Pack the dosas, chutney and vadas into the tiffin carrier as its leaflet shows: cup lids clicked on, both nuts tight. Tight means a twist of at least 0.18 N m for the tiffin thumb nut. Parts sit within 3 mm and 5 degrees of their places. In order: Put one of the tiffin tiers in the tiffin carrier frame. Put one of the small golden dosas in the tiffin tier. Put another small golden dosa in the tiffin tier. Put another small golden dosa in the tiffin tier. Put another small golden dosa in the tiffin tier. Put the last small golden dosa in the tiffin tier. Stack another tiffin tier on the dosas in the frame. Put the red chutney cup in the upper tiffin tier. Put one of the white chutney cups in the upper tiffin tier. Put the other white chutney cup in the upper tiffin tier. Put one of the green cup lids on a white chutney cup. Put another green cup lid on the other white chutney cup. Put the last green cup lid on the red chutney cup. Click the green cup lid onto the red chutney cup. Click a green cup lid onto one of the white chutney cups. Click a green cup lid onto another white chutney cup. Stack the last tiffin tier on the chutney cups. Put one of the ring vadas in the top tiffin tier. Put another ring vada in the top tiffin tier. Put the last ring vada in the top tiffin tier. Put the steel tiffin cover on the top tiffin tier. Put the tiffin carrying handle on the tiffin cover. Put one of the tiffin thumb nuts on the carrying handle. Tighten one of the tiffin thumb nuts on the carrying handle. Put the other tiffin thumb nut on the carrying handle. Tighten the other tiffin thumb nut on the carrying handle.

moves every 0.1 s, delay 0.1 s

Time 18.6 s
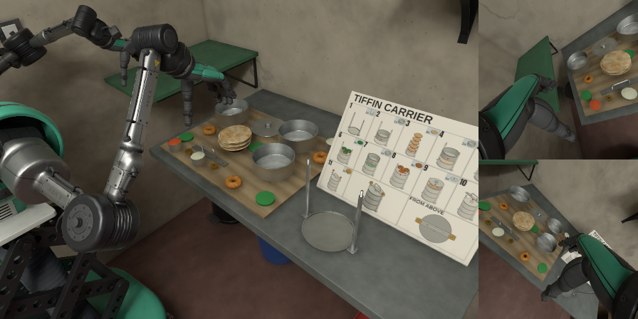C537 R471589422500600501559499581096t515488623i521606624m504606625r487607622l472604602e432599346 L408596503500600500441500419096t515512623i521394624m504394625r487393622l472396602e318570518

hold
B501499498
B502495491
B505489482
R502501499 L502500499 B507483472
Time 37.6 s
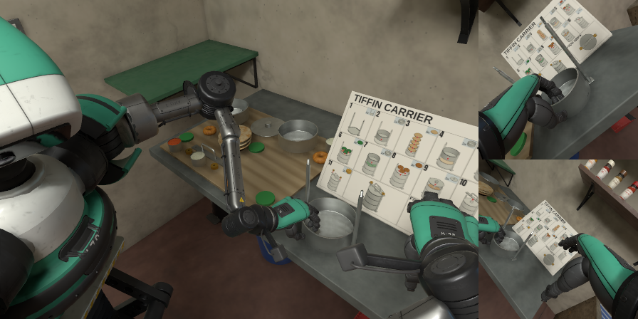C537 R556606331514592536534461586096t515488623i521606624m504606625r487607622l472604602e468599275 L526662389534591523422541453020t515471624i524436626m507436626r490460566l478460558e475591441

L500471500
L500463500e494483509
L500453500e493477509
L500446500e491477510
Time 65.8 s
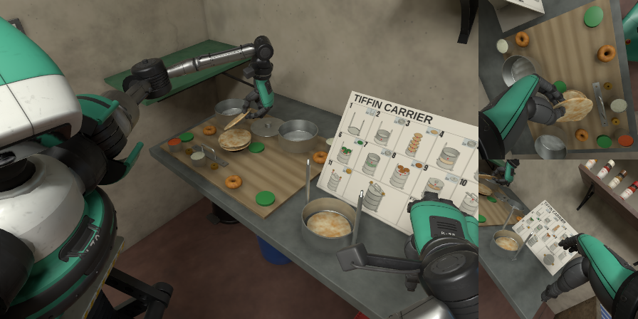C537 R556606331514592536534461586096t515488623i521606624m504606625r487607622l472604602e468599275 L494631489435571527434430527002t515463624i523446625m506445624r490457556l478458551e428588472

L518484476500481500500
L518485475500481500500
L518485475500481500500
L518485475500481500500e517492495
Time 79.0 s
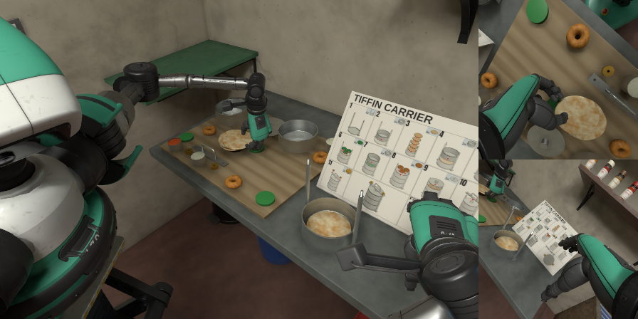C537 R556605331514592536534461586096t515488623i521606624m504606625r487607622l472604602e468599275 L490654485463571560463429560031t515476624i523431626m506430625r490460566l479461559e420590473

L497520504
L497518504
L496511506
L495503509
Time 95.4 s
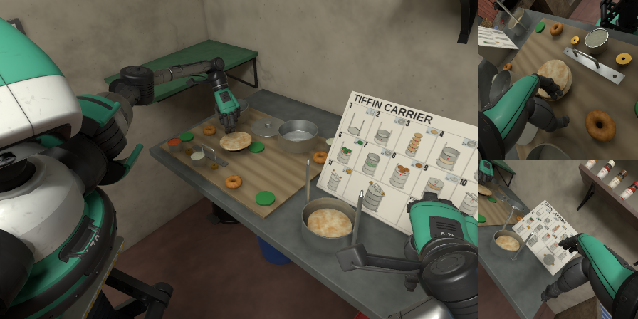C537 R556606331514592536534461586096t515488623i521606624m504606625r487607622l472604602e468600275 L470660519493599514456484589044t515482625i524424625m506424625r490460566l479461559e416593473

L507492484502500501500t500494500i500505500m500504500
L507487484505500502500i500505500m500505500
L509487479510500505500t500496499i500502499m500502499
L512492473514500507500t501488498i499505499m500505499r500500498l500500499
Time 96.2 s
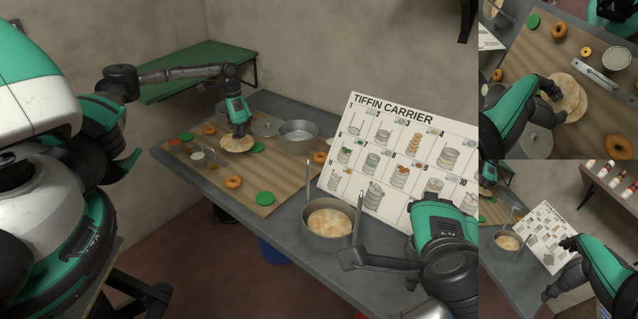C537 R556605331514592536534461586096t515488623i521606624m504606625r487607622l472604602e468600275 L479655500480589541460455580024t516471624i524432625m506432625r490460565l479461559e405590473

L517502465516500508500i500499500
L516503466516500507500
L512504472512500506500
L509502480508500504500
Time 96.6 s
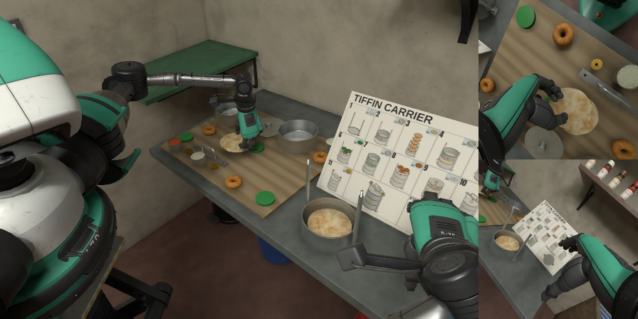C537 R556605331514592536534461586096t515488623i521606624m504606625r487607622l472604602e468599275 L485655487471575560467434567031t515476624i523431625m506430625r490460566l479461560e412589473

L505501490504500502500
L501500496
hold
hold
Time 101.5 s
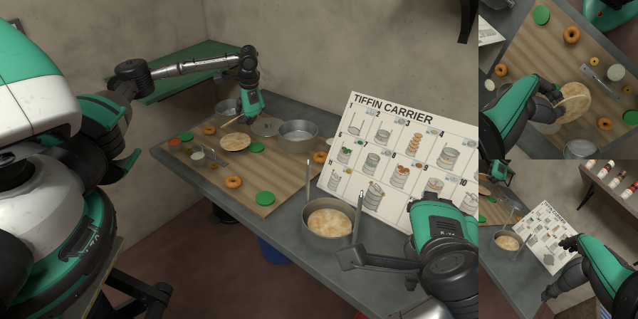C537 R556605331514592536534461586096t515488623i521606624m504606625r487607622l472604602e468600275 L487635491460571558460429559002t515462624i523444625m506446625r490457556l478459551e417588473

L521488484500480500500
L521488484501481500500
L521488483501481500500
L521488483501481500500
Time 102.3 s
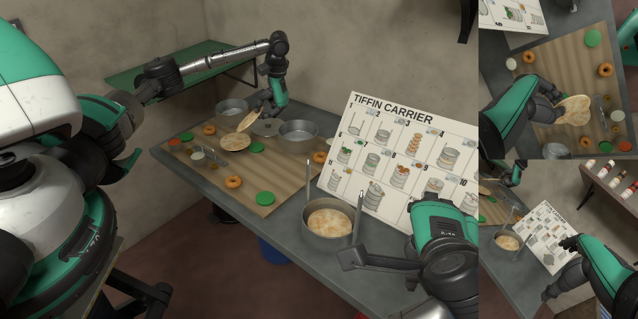C537 R556605331514592536534461586096t515488623i521606624m504606625r487607622l472604602e468600275 L504625477435571529436429529002t515462624i523444625m506446625r490457556l478459551e439586469

L520488485501481500500e522494490
L520487484500481500500e521493489
L520487484500481499500e520494489
L519489485500481500500e519494489
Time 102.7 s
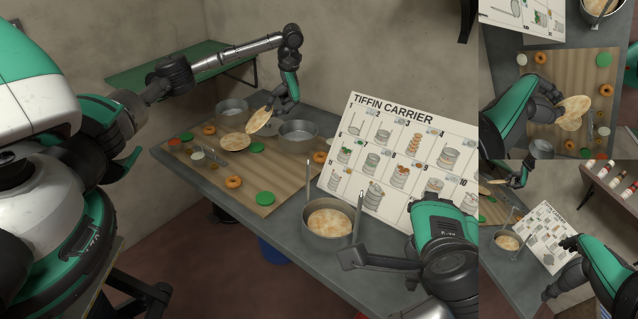C537 R556605331514592536534461586096t515488623i521606624m504606625r487607622l472604602e468599275 L512620470430571510430429510002t515462624i523444625m506445625r490457556l478459551e448584465

L519489485501481500500
L519488484501480500500
L518487483500481499500
L515487483500481499500
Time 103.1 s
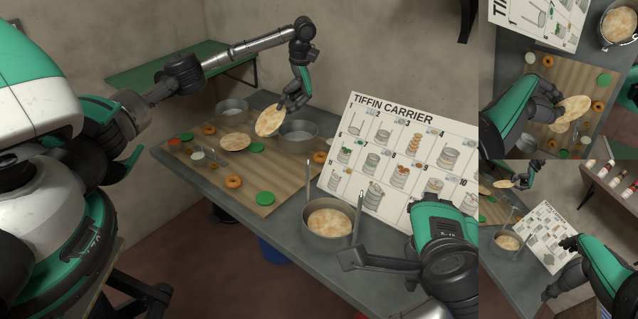C537 R556606331514592536534461586096t515488623i521606624m504606625r487607622l472604602e468600275 L520615463430571490430429490002t515462624i523444625m506445625r490457556l478459551e456582460

L513487483500481500500
L511488483500480500500
L510489482500480500500
L509488480500481500500
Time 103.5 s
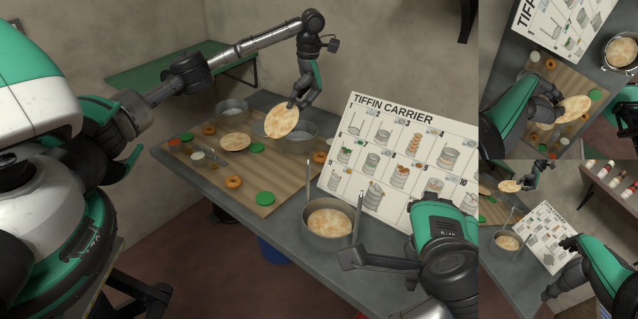C537 R556605331514592536534461586096t515488623i521606624m504606625r487607622l472604602e468600275 L526610455436571471435429471002t515462624i523444625m506445625r490457556l478459551e460580456

L508488478500481500500
L509488473500481500500
L511489466500482500500
L516492458500488500500
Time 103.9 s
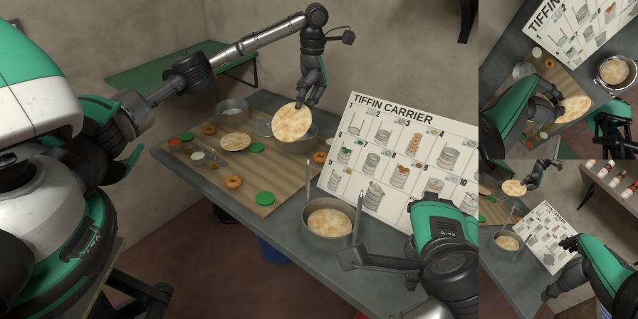C537 R556605331514592536534461586096t515488623i521606624m504606625r487607622l472604602e468600275 L530606445446571455446430454002t515462624i523444625m506445625r490457556l478459551e462579455

L520495451499493500500
L522498447
L521500447e521494473
L521501448
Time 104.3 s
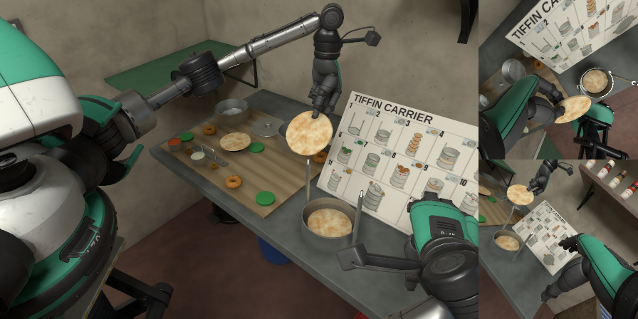C537 R556605331514592536534461586096t515488623i521606624m504606625r487607622l472604602e468600275 L538603426452571448452429448002t515462624i523444625m506445625r490457556l478459551e469578447

L520504451
L514523463
L509540478
L503553492
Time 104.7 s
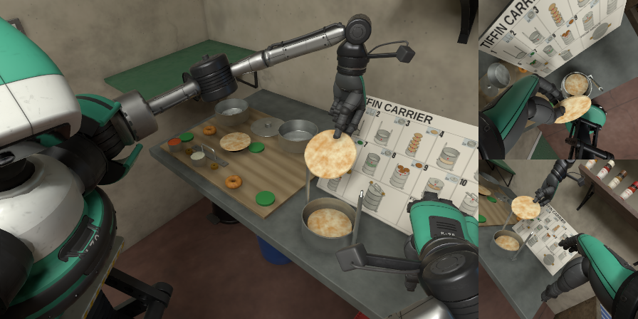C537 R556605331514592536534461586096t515488623i521606624m504606625r487607622l472604602e468599275 L546607407452570448452429448002t515462624i523444625m506445625r490457556l478459551e477578436

L501555499
L499553502e496520509
L499548501e496516507
L499537500
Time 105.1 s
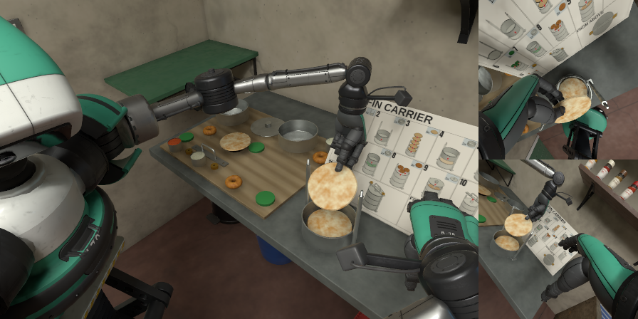C537 R556605331514592536534461586096t515488623i521606624m504606625r487607622l472604602e468599275 L548629405452570448452429449002t515462624i523444625m506445625r490457556l478459551e477587438

L500524500
L500511500
hold
hold
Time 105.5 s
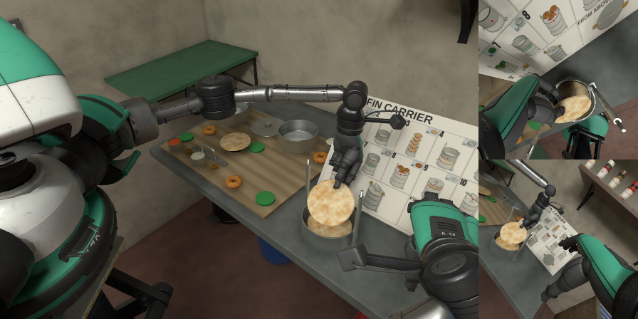C537 R556606331514592536534461586096t515488623i521606624m504606625r487607622l472604602e468600275 L548640405452570448452429449002t515462624i523444625m506445625r490457556l478459551e476591439

hold
L497503494503500497500
L494508490505500495500
L494515492504500496500
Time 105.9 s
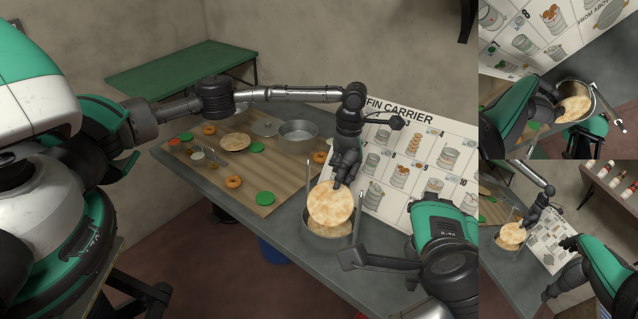C537 R556605331514592536534461586096t515488623i521606624m504606625r487607622l472604602e468600275 L547641404453572449451430448002t515462624i523444625m506445625r490457556l478459551e475591440

L498518497
L501517501
L503512503t500492498i500503499m500503500
L501507502t500497500i500501500m500501500
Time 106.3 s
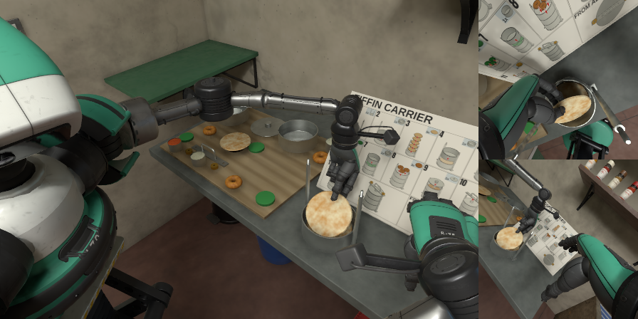C537 R556605331514592536534461586096t515488623i521606624m504606625r487607622l472604602e468600275 L546648402455575452449434445002t515462624i523444625m506445625r490457556l478459551e474593441

Lt500501500i500499500m500500499
Li500499500m500499499
L500499500t500502499i500498499m500498499
Lt500502500i500497500m500498500
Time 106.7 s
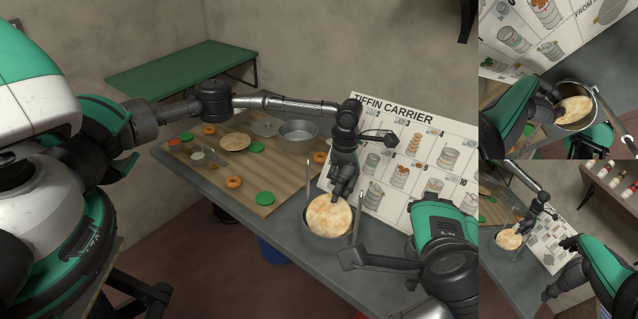C537 R556605331514592536534461586096t515488623i521606624m504606625r487607622l472604602e468600275 L547650403455575451449434445005t515463625i523443625m506444625r490457556l478459551e474594441

Lt500506500i500494500m500494500r500501501l500501501
Lr500501502l501502503
Li500496500m500496500r500502506l501502505
Lr500501504
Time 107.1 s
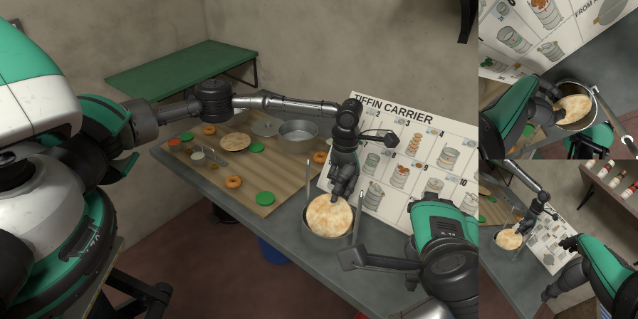C537 R556606331514592536534461586096t515488623i521606624m504606625r487607622l472604602e468600275 L547650403455575451449434445016t514468624i523437625m506438625r490458557l478460552e474594441

hold
L503500504500500501500r500502503l500500502
L507500507499500502500r500502503
L510500510498500502500r500501503l500500502
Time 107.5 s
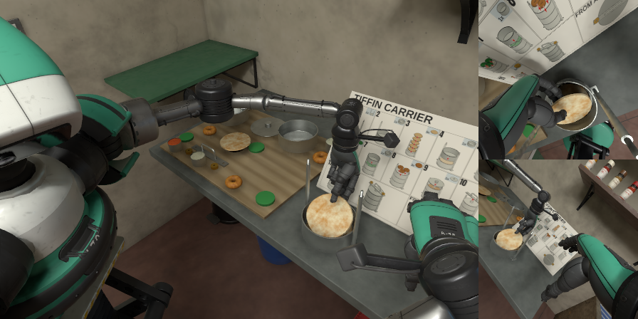C537 R556605331514592536534461586096t515488623i521606624m504606625r487607622l472604602e468600275 L547650403455575451449434445019t515469624i523436625m506437625r490460562l479461556e475594441

L509498510497500502500i500501500
L507491508r500499501l501500502
L504483505499500501500r500499501
L502482502499500501500r500499501
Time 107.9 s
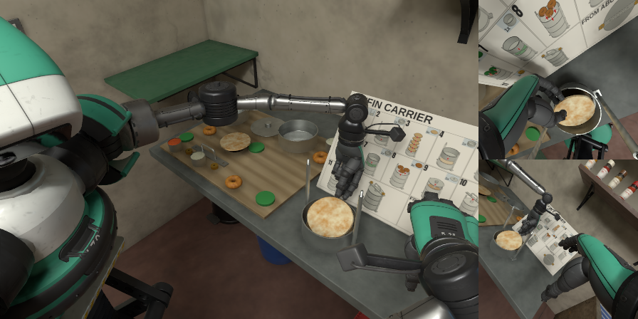C537 R556606331514592536534461586096t515488623i521606624m504606625r487607622l472604602e468600275 L551648407453572449451430447018t515470624i523436625m506437625r490461565l478461558e477594437

L501486501
L501492501r500500501
hold
hold
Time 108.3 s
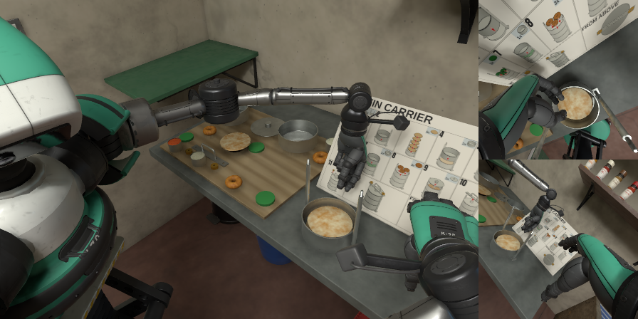C537 R556605331514592536534461586096t515488623i521606624m504606625r487607622l472604602e468600275 L551643408452571448452430448018t515470624i523437625m506437625r490460566l479461559e478592436

hold
L499492499504500496500
L498485499508501492500e491489515
L498479499511501488500
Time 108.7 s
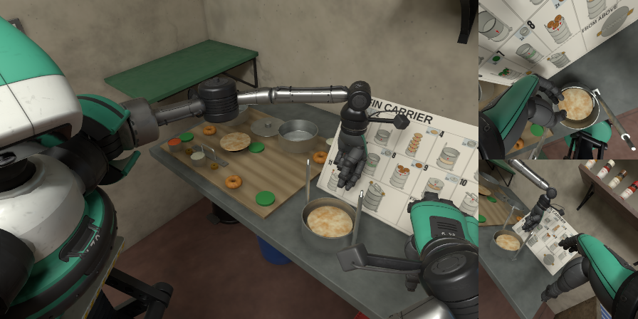C537 R556606331514592536534461586096t515488623i521606624m504606625r487607622l472604602e468600275 L551641408455574451449433446018t515470624i523437625m506437625r490460566l479461559e478592436

L497477498513501488500
L498476498513501487500
L498477498513501487500
L498478498513501487500
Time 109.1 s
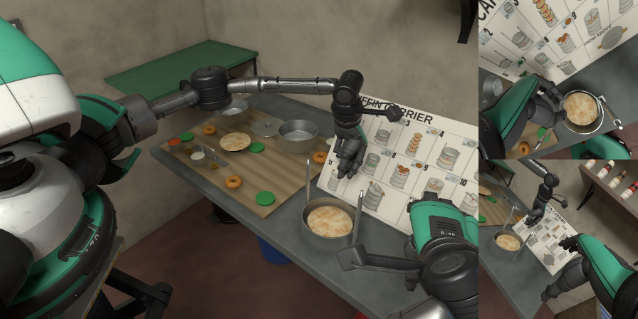C537 R556605331514592536534461586096t515488623i521606624m504606625r487607622l472604602e468599275 L551632408469589466438454436018t515470624i523437625m506437625r490460566l479461559e473586443

L498478497513501488500
L498477497513501488500
L498478498513501487500
L497478498513501487500
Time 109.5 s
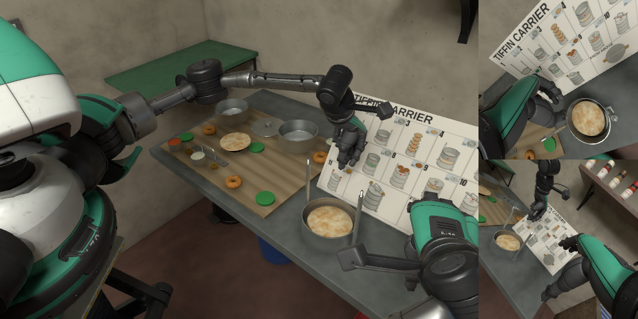C537 R556606331514592536534461586096t515488623i521606624m504606625r487607622l472604602e468599275 L551624407485598484431478431018t515470624i523437625m506437625r490460566l479461559e471583446

L497479498513501488500
L498481498511501489500
L499485498509501491500e499492500
L499491499506500495500
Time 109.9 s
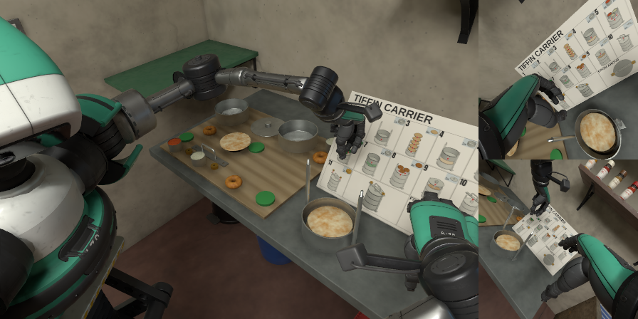C537 R556605331514592536534461586096t515488623i521606624m504606625r487607622l472604602e468599275 L551616407502600501429502430018t515470624i523437625m506437625r490460566l479461559e470580447

hold
hold
hold
hold
Lt501500500
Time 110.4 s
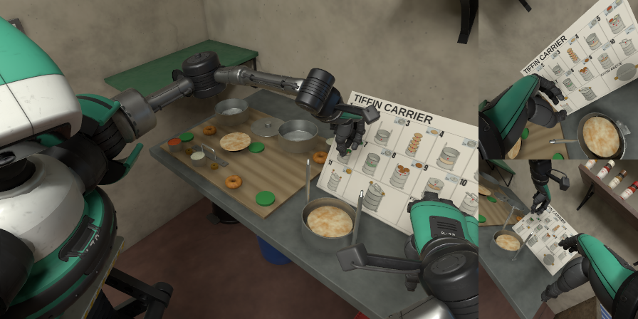C537 R556605331514592536534461586096t515488623i521606624m504606625r487607622l472604602e468599275 L551614407505600505429507430018t515470624i523437625m506437625r490460566l479461559e470579447

Lt515495500i502489502m500495502r500500501
Lt538478492i504459498m501472505r500500517l500501504
Lt548460477i503440487m500442499r496473548l496493528
Lt534447462i501441475m498430484r493421545l487459544
Lt504446456i499464478m497443474r493403514l477426525
